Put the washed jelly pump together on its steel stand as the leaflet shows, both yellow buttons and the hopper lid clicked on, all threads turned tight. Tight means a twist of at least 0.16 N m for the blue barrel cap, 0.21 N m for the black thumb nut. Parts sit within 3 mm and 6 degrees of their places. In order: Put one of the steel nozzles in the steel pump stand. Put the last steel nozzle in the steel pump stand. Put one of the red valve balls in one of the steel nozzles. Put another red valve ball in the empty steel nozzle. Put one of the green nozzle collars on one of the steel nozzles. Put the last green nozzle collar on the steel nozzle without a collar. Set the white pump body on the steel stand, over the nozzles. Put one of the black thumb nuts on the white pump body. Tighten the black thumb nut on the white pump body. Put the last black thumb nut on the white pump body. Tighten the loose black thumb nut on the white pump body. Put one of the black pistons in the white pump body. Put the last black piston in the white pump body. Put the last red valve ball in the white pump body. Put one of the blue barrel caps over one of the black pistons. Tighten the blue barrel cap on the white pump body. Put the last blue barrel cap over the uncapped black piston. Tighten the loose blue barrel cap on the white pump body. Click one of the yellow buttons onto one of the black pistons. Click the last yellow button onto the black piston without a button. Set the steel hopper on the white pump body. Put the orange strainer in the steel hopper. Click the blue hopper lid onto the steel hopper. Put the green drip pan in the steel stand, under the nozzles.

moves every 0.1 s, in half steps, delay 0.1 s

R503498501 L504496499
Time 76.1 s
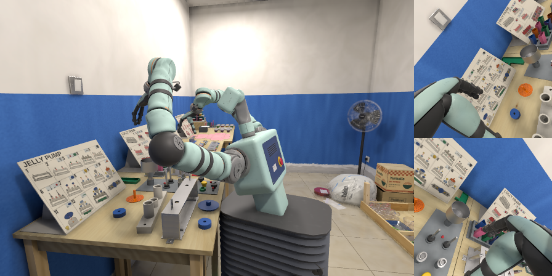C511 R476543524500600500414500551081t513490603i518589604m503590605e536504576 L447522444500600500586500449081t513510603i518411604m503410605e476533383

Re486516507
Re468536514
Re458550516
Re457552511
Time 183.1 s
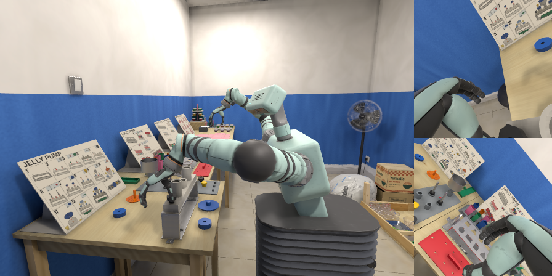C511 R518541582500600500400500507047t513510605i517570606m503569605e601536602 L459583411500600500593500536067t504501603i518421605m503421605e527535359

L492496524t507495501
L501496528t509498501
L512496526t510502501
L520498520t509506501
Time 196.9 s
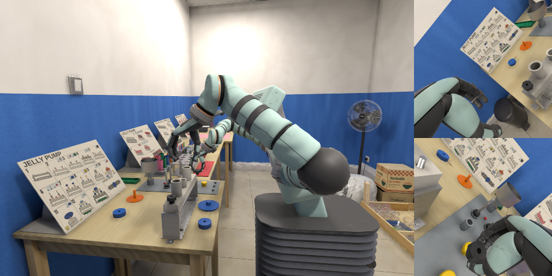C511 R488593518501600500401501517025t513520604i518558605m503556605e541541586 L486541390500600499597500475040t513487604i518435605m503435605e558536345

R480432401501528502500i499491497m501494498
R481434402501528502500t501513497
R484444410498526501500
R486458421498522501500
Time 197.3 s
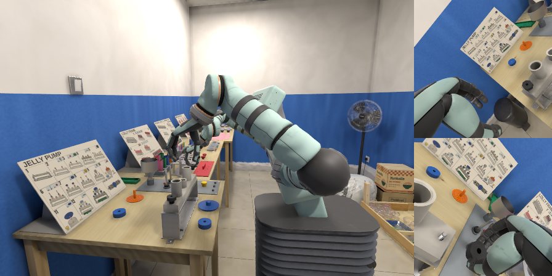C511 R483577494501600501408500540024t513520604i518557605m504556605e527523556 L487541390500600499597500475040t513487604i518435605m503435605e558536345

R491482442498516501500
R495504467499510503500
R498510487
Rt500512498i500493499m500496499
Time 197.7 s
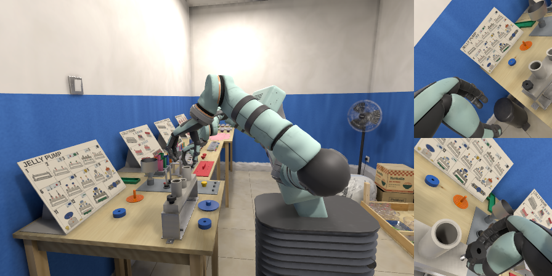C511 R481577485500600501412500548024t513520604i518557605m504556605e525520544 L487541390500600499597500475040t513487604i518435605m503435605e558536345

Rt500510498i500495499
hold
Rm500496499
L503496501
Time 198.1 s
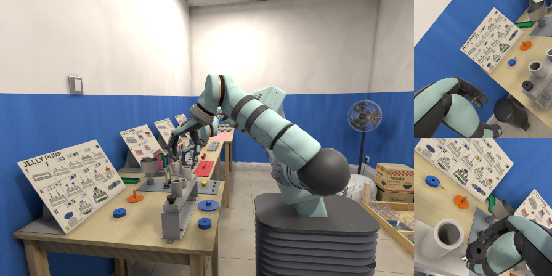C511 R481577485500600501412499548025t513520604i518558605m503556605e525520544 L487541390500600500597500475040t513487604i518435605m503435605e558536345

R502500503499500498500
R503506505
R503512505498500497500
R504516502
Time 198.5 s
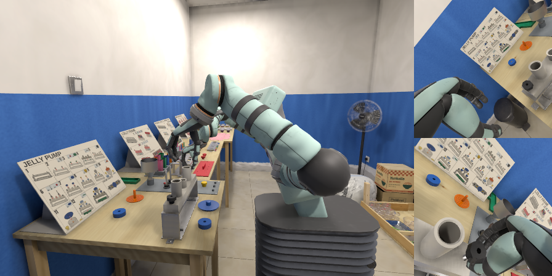C511 R481579485501600500412501548025t513520604i518558605m503556605e524521545 L487541390500600500597500475040t513487604i518435605m503435605e558536345

R503512501
R503504501
hold
hold
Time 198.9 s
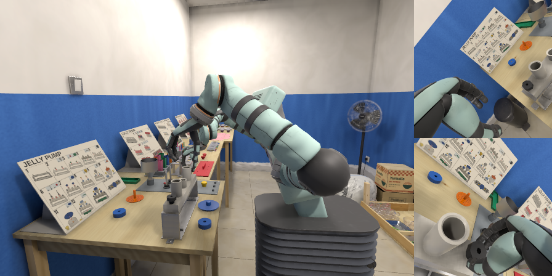C511 R481581485502600500412502548025t513520604i518558605m503556605e524522545 L487541390500600500597500475040t513487604i518435605m503435605e558536345

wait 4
R504498502t500506499i500496499m500497499
Rt500501500i500499500m500499500
Rt500499500i500501500m500501500
Rt500498500i500502500m500502500
Rt500498500i500502500m500502500
Rt500497500i500502500m500503500
Rt500493500i500507500m500509500
Rt500488500i500512500m500513500
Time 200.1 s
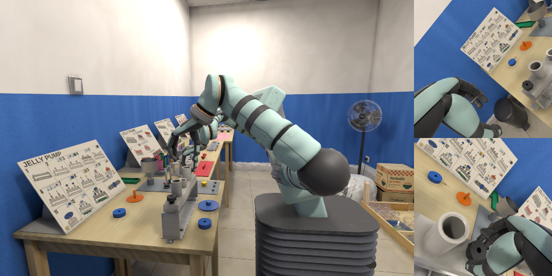C511 R482581485502600500412502548034t513515605i518562605m503562606e524522545 L487541390500600500597500475040t513487604i518435605m503435605e558536345

Rt500485500i500516500m500516500
Rm500512500
hold
hold
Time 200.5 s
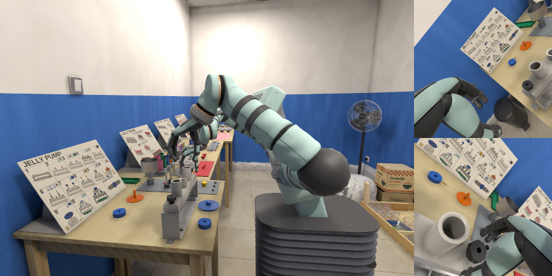C511 R481581485502600500412502548064t513501605i518578605m503577606e524522545 L487541390500600500597500475040t513487604i518435605m503435605e558536345

R498496504
R487498509501500502500
R474500512499500503500
R465502509499500503500e486528500
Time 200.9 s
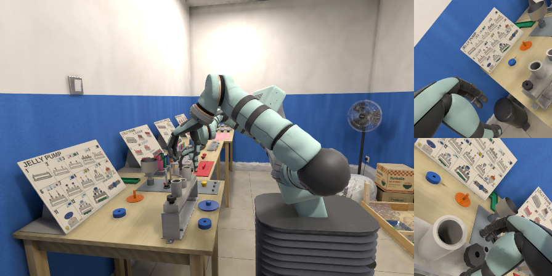C511 R478581486501600500412501548065t513500605i518578605m503578606e523524545 L487541390500600500597500475040t513487604i518435605m503435605e558536345

R463498505e485528495
R469498504
R474496508t499506501
R479498516t497508501
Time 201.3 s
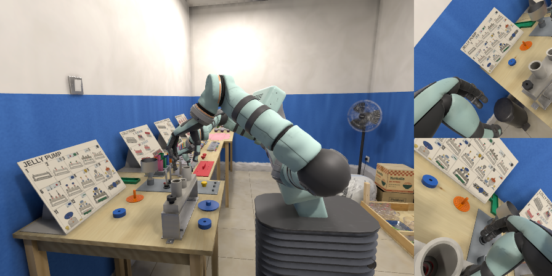C511 R471581486501600500412501548071t516494604i518578605m503578606e521528545 L487541390500600500597500475040t513487604i518435605m503435605e558537345

R488498525t496509501
R496496531t494510501
R507498529t490509501
R516498525
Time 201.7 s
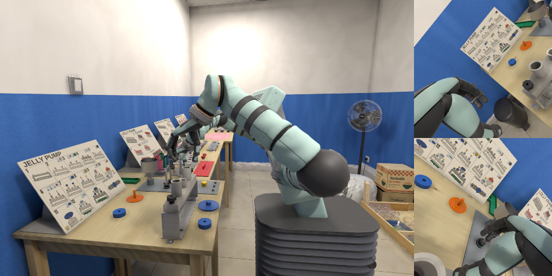C511 R469581491500600499413501549061t521505605i518578605m503578606e522528548 L486541390500600500597500475040t513487604i518435605m503435605e558536345

R525498520t486500499
R529498507t490496499
R528496496t493493499
R523496487t498493499
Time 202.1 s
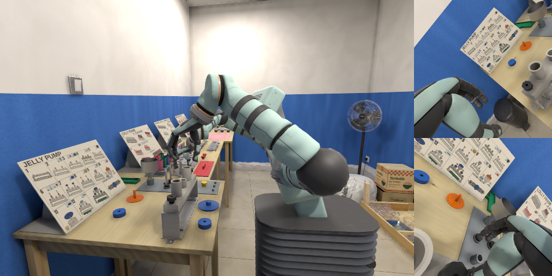C511 R474582493500600500412500548059t506506604i518578605m503578606e523527551 L487541390500600499597500475040t513487604i518435605m503435605e558537345

R517498482t502493500
R507498478t505493500
R499498477t508495500
R490496478t510497500
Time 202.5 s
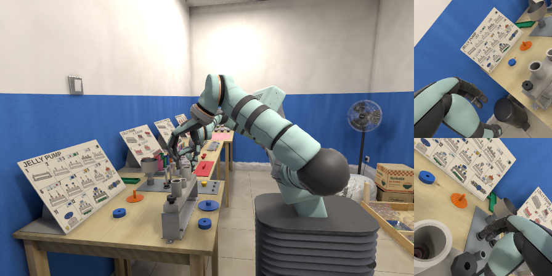C511 R476582489500600500412500547069t503497603i518578605m503578606e523526547 L487541390500600499597500475040t513487604i518435605m503435605e558537345

R483496485t513501501
R475496495t513504502
R471496507t510507501
R478498517t504508501
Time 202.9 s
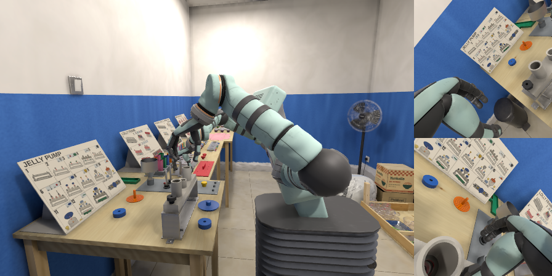C511 R471582486501600500412500547072t517494604i518578605m503578606e521528544 L487541390500600500597500476040t513487604i518435605m503435605e558536345

R488498525t500508501
R497496528t497507501
R508496526t495504501
R517496522t493501500
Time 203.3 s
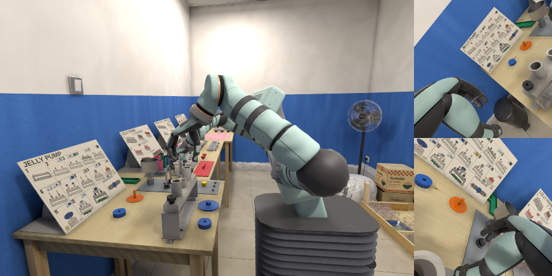C511 R469582491500600500412500548061t522505605i518578605m503578606e522528548 L486541390500600500597500475040t513487604i518435605m503435605e558537345

R524498518t491498500
R528500510t489494499
R529500500t488489499
R527498487t491485498
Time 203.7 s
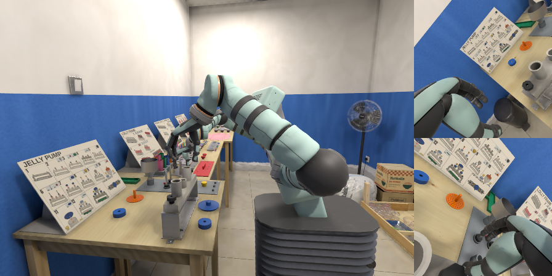C511 R473582494500600499412501548055t511511605i518578605m503578606e523527551 L486541390500600499597500475040t513487604i518435605m503435605e558537345

R519496478t496484498
R510498475t501486498
R500498474t505490499
R490496480t508495500
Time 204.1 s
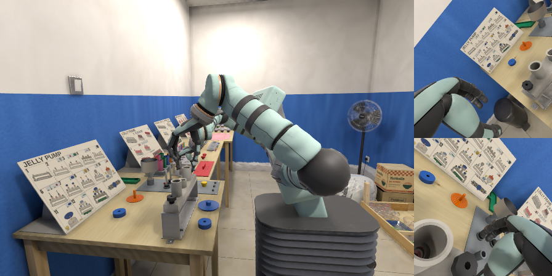C511 R475582489500600500412500547071t504494602i518578605m503578606e523526547 L487541390500600500597500475040t513487604i518435605m503435605e558537345

R482496488t509499501
R479498497t509502502
R477498508t507506502
R479498516t505508502e493518507
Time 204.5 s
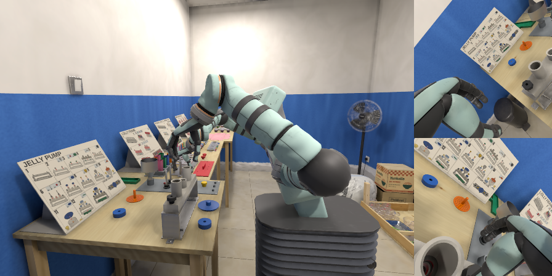C511 R471582487501600500412501548076t515490603i518578605m503578606e521527545 L487541390500600500597500475040t513487604i518435605m503435605e558536345

R486498523t501511502e494518513
R495498529t497511501
R504498528t494511501
R515498526t490508501
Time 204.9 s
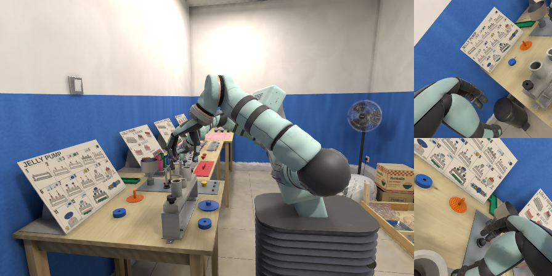C511 R469582491500600500412500548064t524502604i518578605m503578606e521529548 L486541390500600500597500475040t513487604i518435605m503435605e558536345

R525498520t488503500
R530498509t488498500
R531500499t489492499
R526500488t493489499
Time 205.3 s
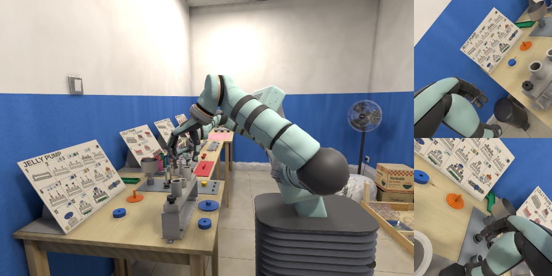C511 R473582494500600499412500548055t510511605i518578605m503578606e523527551 L487541390500600499597500475040t513487604i518435605m503435605e558536345

R517498479t497487499
R510498475t501487499
R501498476t506489500
R491496479t510493500
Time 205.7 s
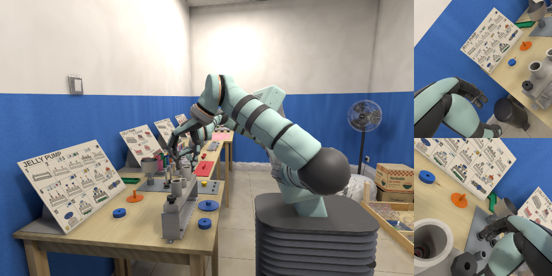C511 R475582489500600500412500547069t502497603i518578605m503578606e522526547 L487541390500600499597500475040t513487604i518435605m503435605e558536345

R483496485t512498501
R478498495t512502501
R476498506t509506501
R478498517t505508501
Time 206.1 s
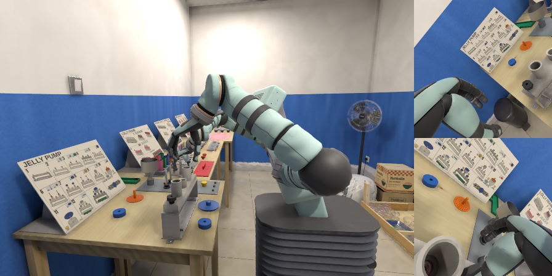C511 R471582487501600500412501548073t516493603i518578605m503578606e521528545 L487541390500600500597500476040t513487604i518435605m503435605e558536345

R486498523t501508501
R497496528t497507501
R507496529t494506501
R516498525t493504501
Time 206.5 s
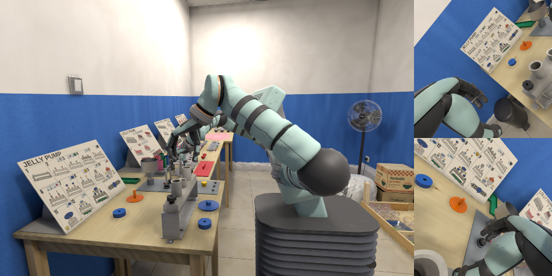C511 R469582491500600499412500548063t524503604i518578605m503578606e522529548 L486541390500600500597500475040t513487604i518435605m503435605e558536345

R523500521t491500500
R528500510t489495500
R531500499t487491499
R527500487t488486499
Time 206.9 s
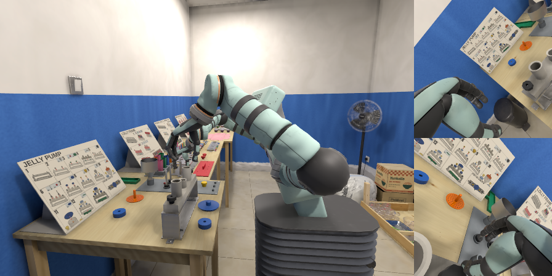C511 R473582494500600499412501548053t513513605i518578605m503578606e523527551 L486541391500600499597500475040t513487604i518435605m503435605e558536345

R522498479t493483498
R511498473t499484498
R500498474t504488499
R490498480t507493500
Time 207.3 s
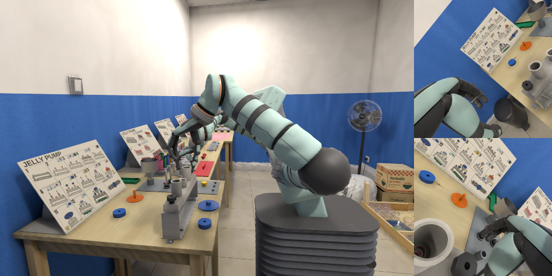C511 R475583489500600500412500547071t503495602i518578605m503578606e522526547 L487541390500600500597500475040t513487604i518435605m503435605e558536345

R482498488t509498501
R479498497t510502501
R479498504t509506502
Rt506508501
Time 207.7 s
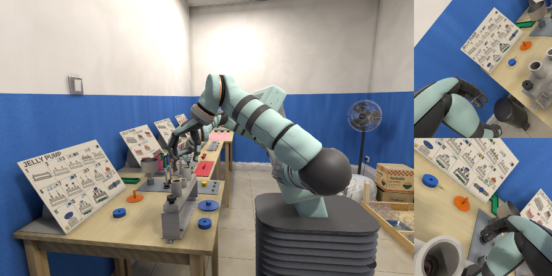C511 R471582486501600500412501548075t514491603i518578605m503578606e521528544 L487541390500600500597500476040t513487604i518435605m503435605e558536345

Rt502509501
Rt499510501
Rt497508501
Rt496507501
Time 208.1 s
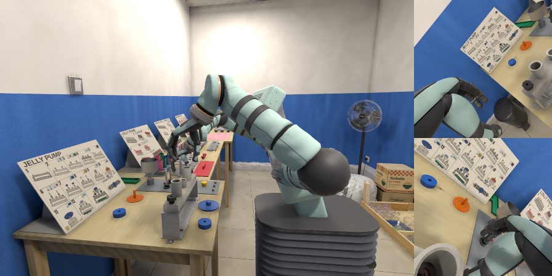C511 R471583487500600500412501548067t518498604i518578605m503578606e521528544 L487541390500600500597500475040t513487604i518435605m503435605e558536345

Rt495506500
Rt494506500
Rt493505500
Rt492504500
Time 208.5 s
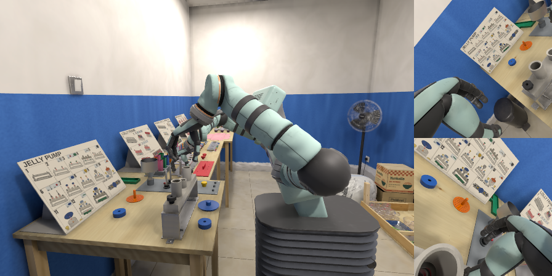C511 R471583487500600500412501548064t517501604i518578605m503578606e521528544 L487541390500600500597500475040t513487604i518435605m503435605e558536345

Rt492503500
R498496511t491503500
R492496520
R493498526t490503500
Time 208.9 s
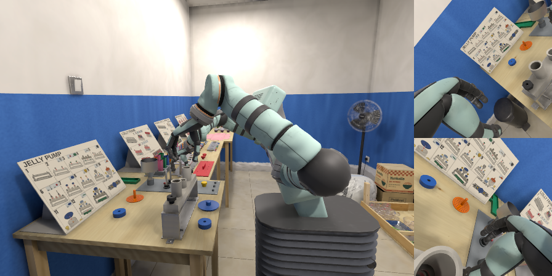C511 R470583487500600500412501548064t517501604i518578605m503578606e521528545 L487541390500600500597500475040t513487604i518435605m503435605e558536345

R501498531t488502500
R511498528t487500499
R521498522t490496499e503508522
R527496511t494493499
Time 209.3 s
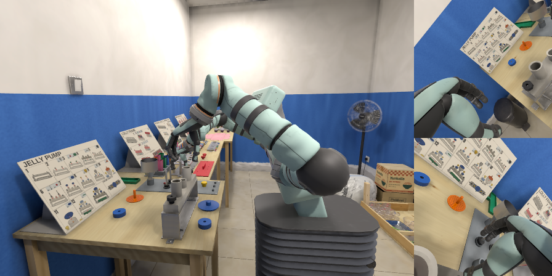C511 R470583492500600499412500548059t508506605i518578605m503578606e522528549 L486541390500600499597500475040t513487604i518435605m503435605e558536345

R527496504t503494500
R530498502t506496500
R535498503t507499500i500499500m500499499
R529496497500482500500t506504500i500494500m500494499
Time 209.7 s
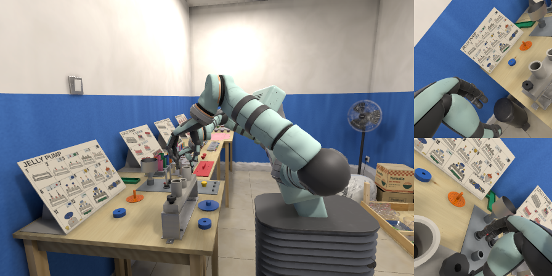C511 R477583493500600500412500548065t510501604i518578605m503578605e524527552 L487541390500600500597500475040t513487604i518435605m503435605e558536345

R518496491500456500500t503511500i500488500m500489500
R512498485499436498500t501512500i500488500m500488500
R510496482499426498500t501506500i499498500m500498500
R508496480500420500500t500499500i500499500m500499500
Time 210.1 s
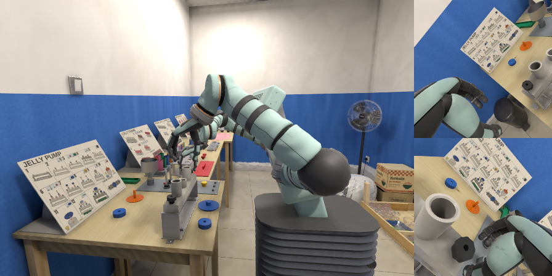C511 R480582490501600500400501506043t513512604i518567605m503567605e524534561 L487541390500600500597500475040t513487604i518435605m503435605e558536345

R508496480500418500500t500502500i500498500m500498500
R510496482498424501500t500510499i500491499m500495499
R509498485498436501500t500501500i500499500m500499500
R506498491498458501500t500503500i500496500m500496500
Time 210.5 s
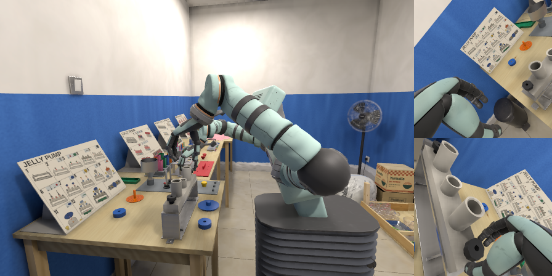C511 R481582486500600501412500452035t513516604i518562605m503565605e524546568 L487541390500600500597500475040t513487604i518435605m503435605e558536345

Rt500503500i500496500m500496500
Rt500504500
Rt500504500i500495500m500496500
Rt500504500i500495500m500496500
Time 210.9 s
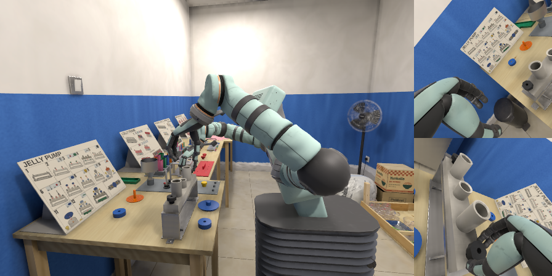C511 R481582485500600500416500446029t513519604i518559605m503560605e524547568 L487541390500600500597500475040t513487604i518435605m503435605e558536345

Ri500501500m500496500
Rt500498500i500501500m500496500
Rt500498500m500496501
Rt500507499i500494499m500499500
Rt501518496i499488497m501496498
Rt501518496i499488497
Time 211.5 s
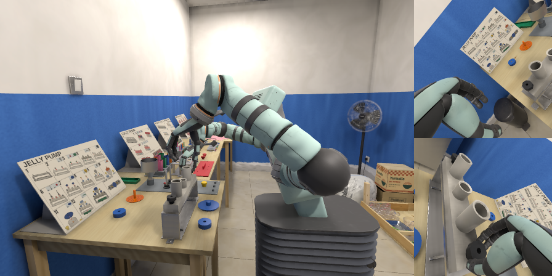C511 R481582485500600500416500446024t513521604i518558605m503556605e524547568 L487541390500600500597500475040t513487604i518435605m503435605e558536345

Rt502520494i499487496m500494497
R503496501500522500500
R503496501500554500500t502520494i500486496m500494498
R503496501500572500500t503520493
R501496502500576500500t505521493i499485495
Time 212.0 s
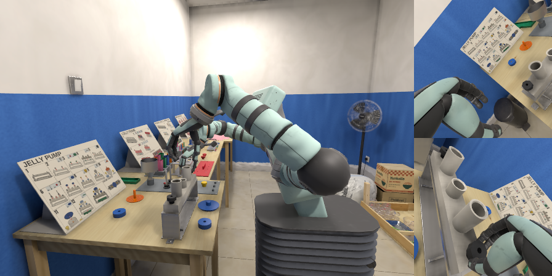C511 R481582485501600500405501470023t510521604i518557605m503556605e523540564 L487541390500600499597500475040t513487604i518435605m503435605e558536345

R501496502500578500500t507524491i498484494m501492497
R501496502500578500500t508527490i498482494m500491497
R502496503500578500500t509527490
R504496502503578501500t511528490
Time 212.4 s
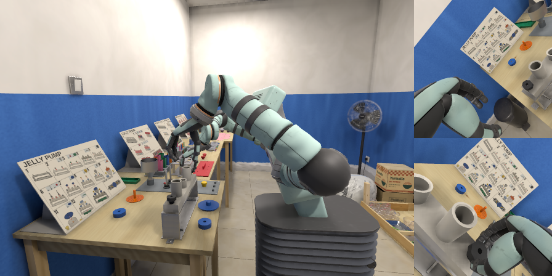C511 R481583485501600499404501527022t506522604i518556605m503556605e523527549 L487541390500600499597500475040t513487604i518435605m503435605e558536345

R504496502503578501500t513528490
R505496504500578500500t515528490
R505496504500556500500t517528489m501490496
R505496504500526500500
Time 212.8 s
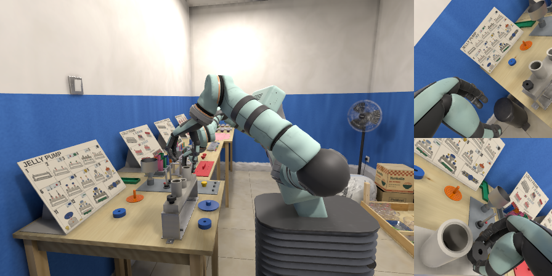C511 R481583485500600500432500574021t502523603i519555605m503557605e525517533 L486541390500600500597500475040t513487604i518435605m503435605e558536345

Rt521528489
hold
R507496503t523529488
hold
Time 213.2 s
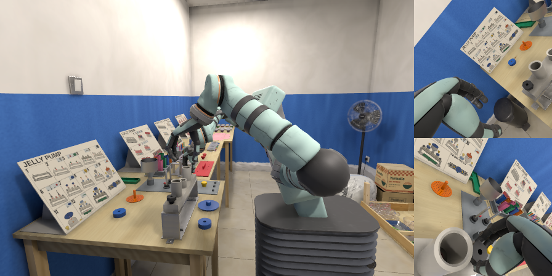C511 R481582485500600500436500577021t503522603i519555605m504557605e526517533 L486541390500600500597500475040t513487604i518435605m503435605e558536345

Rt518527489i498485494m500491496
Rt510512498i498493498m500496499
Rt499500500i499500500m499500500
Rt499499500i499501500m500501500
Rt500498500i499501500m500502500
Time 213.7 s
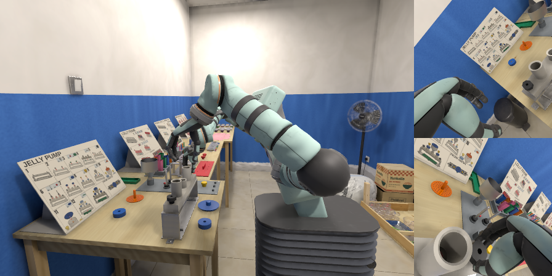C511 R481582485500600500437500577023t503522603i520556605m504558605e526517533 L486541390500600500597500475040t513487604i518435605m503435605e558536345

Rt501498500i500502500m500502500
Rt501496500i500503500m500504500
Rt505492501i499508500m500507500
Rt507494501i498508500m500505500
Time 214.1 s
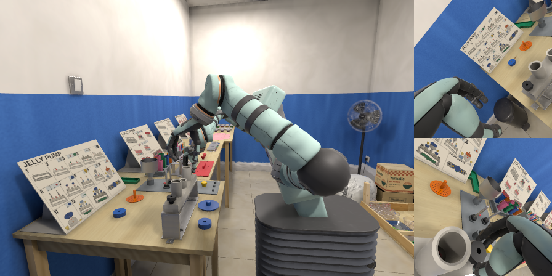C511 R481582485500600500437500578030t503518603i520560606m504561605e526517532 L487541390500600500597500475040t513487604i518435605m503435605e558536345

Rt507496501i498504500
Rt505499501
Rt503500500
Rt502500500i500499500
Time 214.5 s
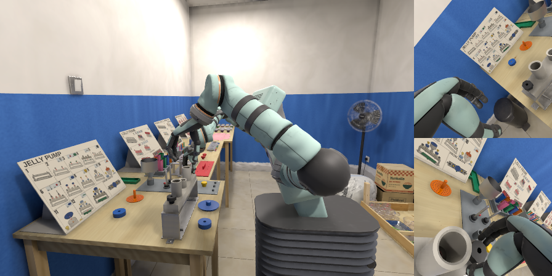C511 R481582485500600500437500578040t511513605i518566606m504565605e526517532 L487541390500600500597500475040t513487604i518435605m503435605e558536345

hold
Rt501500500
hold
R503482505 L499494517
R506460513500498500500 L492494539500504500500t500499500i500501500m500501500
R516446540500490500500 L483502569500508500500t500495500i500505500m500505500
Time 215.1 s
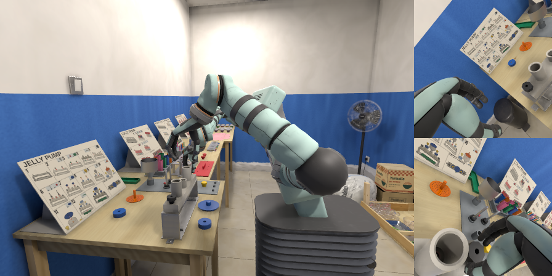C511 R482579486500600500437500577040t512513605i518565606m504565605e527515534 L485541394500600500597500474039t513487604i518435605m503435605e555535346

R530444571500482500500 L476512595500508500500
R538444595500478500500 L471522612500510500500t500496500i500505500m500505500
R541446607500476500500 L470528618501512502500t500496500i500505500m500505500
R543450610500476500500e559510626 L470532618501510502500t500496500i500504500
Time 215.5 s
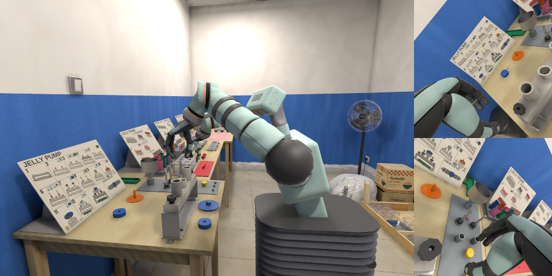C511 R489567505500600499425500566040t512513605i518565606m504565605e537510557 L479546416500600499594500467028t513482604i518441605m503441605e539532353

R545450609502474499500e568522623 L468534616501510502500t500496500i500503500
R545452609502474499500e577530614 L468536616501512502500t500496500i500503500e418494565
R545454609501474497500 L468538616501512502500t499500500i500501500
R544454612501474497500 L468536616501512502500t499500500i500499500
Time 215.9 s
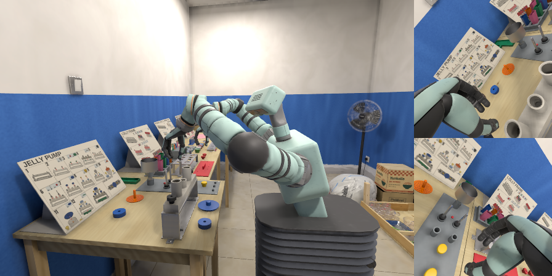C511 R498557528500600499413500550040t512513605i518565606m504565605e555516583 L471554442500600499591500460021t513478604i518445605m503443605e521530367

R544456612502474499500 L468538616501512502500t500499500i500499500
R544456607502476499500 L468538616503510501500t500499500
R543456606502476499500 L468538612503510501500
R543458606502474499500 L469538609501510502500
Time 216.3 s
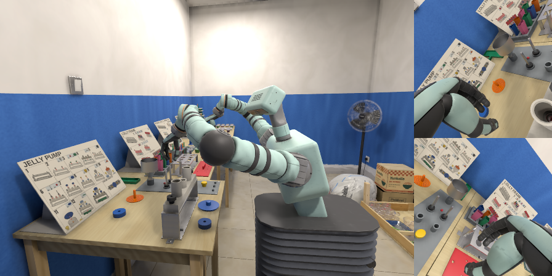C511 R506549549500600499406500535040t512513605i518565606m504565605e572524595 L464562464501600499588499453021t513478604i518444605m503444605e509532381

R543462603502474499500 L469538609502510503500
R541466600502476499500 L470540608502512503500
R539470596502478499500 L469540606502510503500
R533480579502482499500 L469540602502510503500
